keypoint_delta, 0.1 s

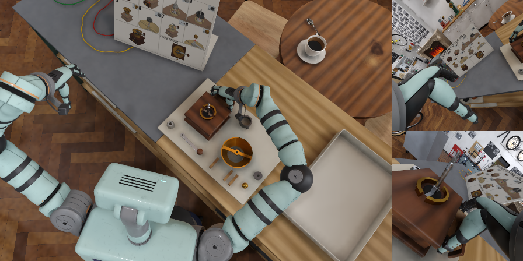R 99 1014 441, -14 99 -2, -74 -10 66, 81, tips 13 -10 103, 17 89 104, 3 89 105. L -329 702 340, 0 100 0, -21 0 -98, 81, tips 13 10 103, 18 -89 104, 3 -90 105. Base. Camera 1073, 0 95 30, 100 0 0

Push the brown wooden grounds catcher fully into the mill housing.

R500499500t500500500i500500500m500500500 L500500500 B500500500
